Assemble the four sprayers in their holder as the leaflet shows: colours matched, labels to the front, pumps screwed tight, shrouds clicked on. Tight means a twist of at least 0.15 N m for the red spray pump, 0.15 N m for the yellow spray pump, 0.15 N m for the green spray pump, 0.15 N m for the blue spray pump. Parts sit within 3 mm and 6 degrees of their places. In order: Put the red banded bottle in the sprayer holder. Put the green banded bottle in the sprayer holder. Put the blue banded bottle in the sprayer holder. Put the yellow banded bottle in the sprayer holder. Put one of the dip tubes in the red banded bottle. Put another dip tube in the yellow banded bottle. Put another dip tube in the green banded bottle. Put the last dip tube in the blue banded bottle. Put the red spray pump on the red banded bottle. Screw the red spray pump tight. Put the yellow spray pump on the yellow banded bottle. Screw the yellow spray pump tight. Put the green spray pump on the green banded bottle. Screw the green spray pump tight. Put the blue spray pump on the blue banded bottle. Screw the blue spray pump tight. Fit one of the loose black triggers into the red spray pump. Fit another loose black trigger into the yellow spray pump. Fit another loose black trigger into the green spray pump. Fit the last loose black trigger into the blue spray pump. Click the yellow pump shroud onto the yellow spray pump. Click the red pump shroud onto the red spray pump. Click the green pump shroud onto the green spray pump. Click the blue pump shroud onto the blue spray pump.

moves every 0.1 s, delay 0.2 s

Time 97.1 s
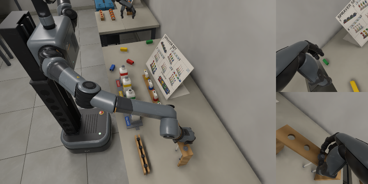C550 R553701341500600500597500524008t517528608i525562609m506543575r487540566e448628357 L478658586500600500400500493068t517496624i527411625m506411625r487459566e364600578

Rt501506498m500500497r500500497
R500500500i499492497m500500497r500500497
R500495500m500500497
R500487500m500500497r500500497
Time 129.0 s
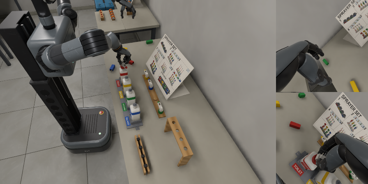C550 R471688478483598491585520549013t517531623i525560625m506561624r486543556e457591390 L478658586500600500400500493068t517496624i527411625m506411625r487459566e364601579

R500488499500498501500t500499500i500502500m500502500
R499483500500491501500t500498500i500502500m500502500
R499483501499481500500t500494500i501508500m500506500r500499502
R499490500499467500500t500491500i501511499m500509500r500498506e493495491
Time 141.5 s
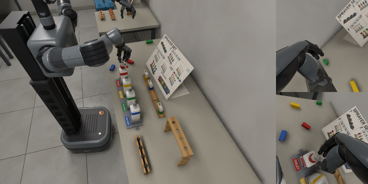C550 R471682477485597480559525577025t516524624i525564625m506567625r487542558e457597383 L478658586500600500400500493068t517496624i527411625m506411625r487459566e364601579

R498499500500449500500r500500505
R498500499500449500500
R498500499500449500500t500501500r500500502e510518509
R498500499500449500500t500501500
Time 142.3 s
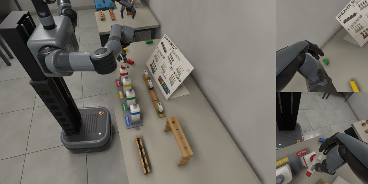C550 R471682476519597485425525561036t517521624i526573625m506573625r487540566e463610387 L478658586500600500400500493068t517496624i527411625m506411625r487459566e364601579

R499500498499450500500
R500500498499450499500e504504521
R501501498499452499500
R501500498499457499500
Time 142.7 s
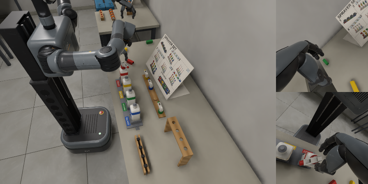C550 R470682476524597503403524491036t517521624i526573625m506573625r487540566e466615396 L478658586500600500400500493068t517496624i527411625m506411625r487459566e364601579

R500500499499474500500
R500500499
Re500497503
hold
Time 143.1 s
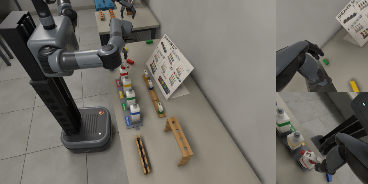C550 R470682476519597514420524445036t517521624i526573625m506573625r487540566e467616401 L478658586500600500400500493068t517496624i527411625m506411625r487459566e364601579

hold
R501507500500493499500t500503500i500496500m500496500
R502514500500487499500t500505500i499494500m500494500
R501516500500491500500i499494500
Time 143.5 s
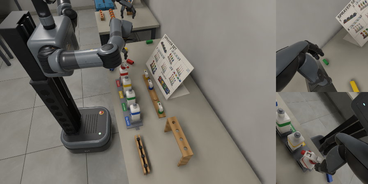C550 R471682476520597514421524444036t517521624i526573625m506573625r487540566e467616402 L478658586500600500400500493068t517496624i527411625m506411625r487459566e364601579

R500514500t500504500i499493500m500494500
R500509499t500504500i499493500m500494500
R500503499t500504500i499493500m500494500
Rt500504500i499493499m500494499
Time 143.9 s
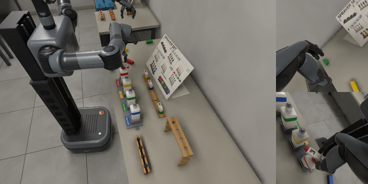C550 R471689476518597516427524436023t517526624i525565625m506566625r487540566e467619403 L478658586500600500400500493068t517496624i527411625m506411625r487459566e364601579

Rt500502500i500497499m500494499
Rt500501499m500499499
R500500500500501499500t501512497i499493498m500495498r500500499
R500500500500509499500t502524492i499488496m500491495r500500497
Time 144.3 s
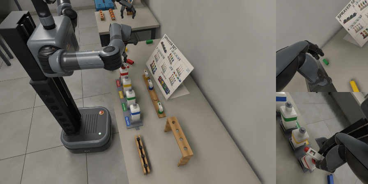C550 R471689476518597516427525436017t517527624i525560625m506560625r487540566e467619403 L478658586500600500400500493068t517496624i527411625m506411625r487459566e364601579

R499499501500520500500t503531488i499484494m500487493e499496495
R499499502501532500500m500487494r500500497
R499500502501542500500t504529489m500486494r500500497
R499500502501547500500e498498484
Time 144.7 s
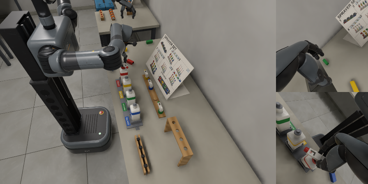C550 R471689476522597512415525453013t516530623i525559625m506560624r487540564e467619402 L478658586500600500400500493068t517496624i527411625m506411625r487459566e364601579

R500500501501548500500r500500497
R500500502501549500500e495493478
R500500502501549500500r500500497
R501500502501549499500
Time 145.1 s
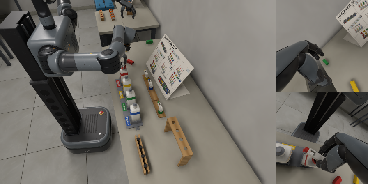C550 R471689477524597494405525521013t516530623i525559625m506560624r487540560e467618396 L478658586500600500400500493068t517496624i527411625m506411625r487459566e364601579

R502500502501549499500e492484480
R502500501501549500500r500501499
R501500500500549500500
R501500500500549499500
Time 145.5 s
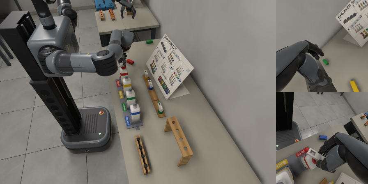C550 R471689477514597479445525580013t516530623i525559625m506560624r487540558e464613387 L478658586500600500400500493068t517496624i527411625m506411625r487459566e364601579

R502500500501548499500t505529488r500501499e492482493
R502500500501549499500
R502500499500549499500
R502500499500549499500
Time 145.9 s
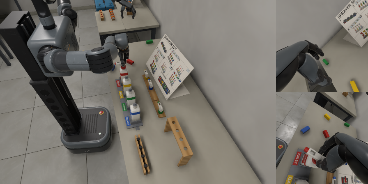C550 R471689477495597476515525596013t516530623i525559625m506560624r487542557e460606383 L478658586500600500400500493068t517496624i527411625m506411625r487459566e364601579

R502500498500549500500
R501501498500549500500e504500511
R501500498500548500500
R501500498500545500500
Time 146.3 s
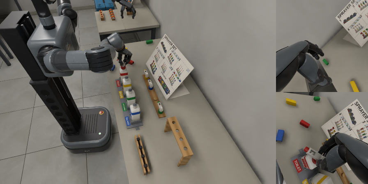C550 R471689477480597485576525560013t517530623i525559625m506560624r487542557e460605383 L478658586500600500400500493068t517496624i527411625m506411625r487459566e364601579

R500500498499540500500e505498519
R500500499499529500500
R499500499499519500500t508529489m500484493r500501500
R499500499499510500500
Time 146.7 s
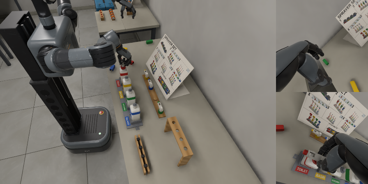C550 R472689477475597500597525502013t514530623i524558624m506562625r487542557e462605389 L478658586500600500400500493068t517496624i527411625m506411625r487459566e364601579

hold
R499500499t511530488i499488495m500483492
hold
R499500499500501501500t509523493i499491497m500487495 L500499498t500498500i500503500m500503500
Rt503508498i500497499m500495498 L503498491500499501500t500492500i499508500m500508500
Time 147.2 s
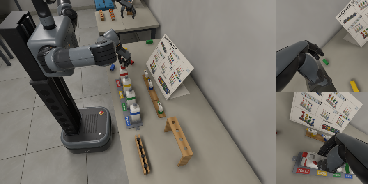C550 R472689477476597502597524491013t512529623i524557624m506562625r486543557e463605392 L478658586500600500400500493068t517496624i527411625m506411625r487459566e364601579

R499499499t500499500i500501500m500501500 L507499482500499502500t500489500i499512500m500512500
R499498499t500499500i500501500m500501500 L512507471500499502500t500489500i499510500m500507500
R500496500t501499500i500502500m500502500 L515516463499498503500t500497500i500505500m500505500
R500487500t501499500i500503500m500502500 L517521459499497504500t500497500i500502500m500503500
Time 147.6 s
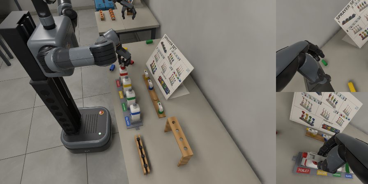C550 R472689477476597502597524491017t512527623i524558624m506563625r486543557e463605392 L480658581498600500400498491051t517488624i527420625m506420625r487459566e366601579

R501476499t501496500i501507500m500505500r500499501 L517523458499498504500t500501500m500501500
R503466493t503495500i501509500m500505499r500499505e490481488 L517524457499498503500t501493499i500505499m500504499r500500499
R506459486500499499500t503498500m500503499r500497507e486480480 L517524457500498503500t500499500i500501500m500501500r500500501
R511461475t503500500i500505500r500498507e482483469 L516524457500498504500t500494499i500503499m500504499r500500499
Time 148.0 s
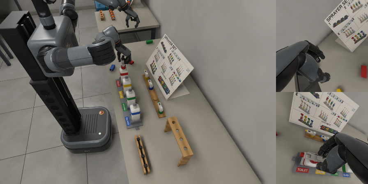C550 R472682476475597503596525490024t513525623i525562624m506567625r486542557e462602391 L487668562492600498401492488045t517485624i526423625m506423625r487459566e378604583

R516468464500499498500t502502500r500499505e478489462 L517523457499498504500t500501500i500498500m500499500r500500501
R520476458500498498500r500500503e475495458 L518523457499498503500t500501500
R521484455500498498500e474500459 L517524457500498503500i500498501
R522489454500498497500r500500501 L517524458500498504500
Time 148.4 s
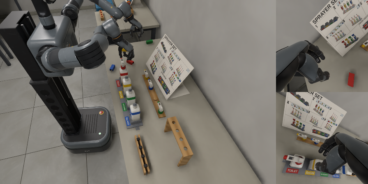C550 R478666464478598503597522492029t516524623i526569624m506569624r487540565e454595378 L495679543486599496402486485039t517481623i526426624m506426624r487460566e396612586

R521492453499498497500 L517524458499498504500e545520486
R520494452499498497500 L517524458499498503500
R519495452500498497500 L517524458500498503500
R517495450500498497500 L516524458500498503500
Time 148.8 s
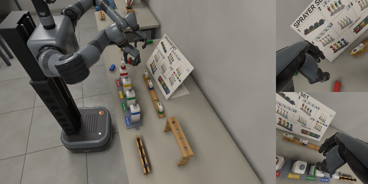C550 R487661443482598502598518495028t516524623i526569624m506569624r487540566e442597360 L503689524480598495404480482042t517482623i526424625m506424624r487459567e416622582

R514494449 L516523458500498503500
R511494450500499497500 L517523458500498503500e536517468
R509495449500498497500 L517525459500498503500
R506495448499498497500 L516526461499498503500
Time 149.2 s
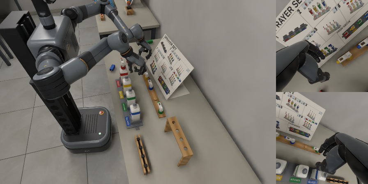C550 R495659421486599502599514498028t516524623i526569624m506569624r487540566e426601347 L510700506475597494406474479042t517482623i526424625m506424624r487459567e434632571

R504494448499498497500 L513527465499498503500
R501495449500498497500 L508525478
R499495448500498497500 L504522490
R497495449499498497500 L501513498
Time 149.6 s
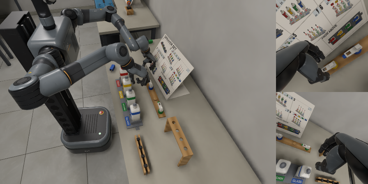C550 R497657398491600502600509501028t516524623i526569624m506569624r487540566e409604340 L516712489470595493408469476042t517482623i526424625m506424624r487459567e447640555

R496494449499498497500
R495495448500499498500e470509498
R495496448500499498500e474509499
R495498449500498497500
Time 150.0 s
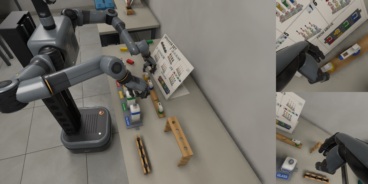C550 R496655375496600501600504504028t516524623i526569624m506569624r487540566e392607337 L517716488470595493408469476042t517482623i526424625m506424624r487459567e448643552

R495503453499498498500
R497509469
R499515485499500499500
R500511494
